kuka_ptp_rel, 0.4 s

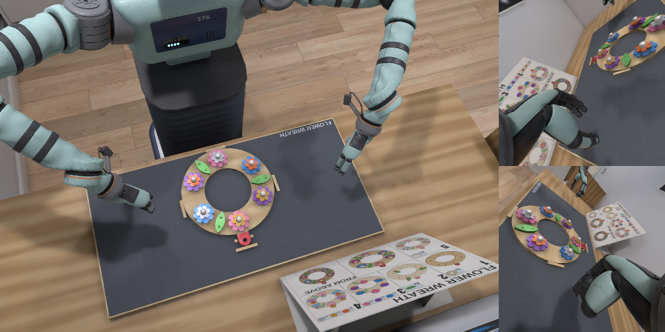R joints 113 82 -126 118 114 -20 -11, 460 -224 118, 0 0 -100, 58 82 0, 0, tips 18 37 67, 15 38 104, 5 37 62. L joints 58 90 -60 109 113 -46 -5, 488 311 117, 0 0 -100, -71 71 0, 40, tips 12 -13 105, 20 -66 105, 5 -66 105. Torso joints 226. Base. Camera 848 -121 1128, -38 17 -91, 30 95 5

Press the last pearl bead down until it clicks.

R: PTP_REL {A1 -10.14, A2 4.57, A3 10.72, A4 -8.42, A5 16.46, A6 -9.38, A7 -17.68}
R: SET_index({index_x 0.3, index_y 1.4, index_z 1.0})
L: PTP_REL {A1 -0.09, A2 -0.04, A3 -0.01, A4 -0.10, A5 0.07, A6 0.05, A7 -0.17}
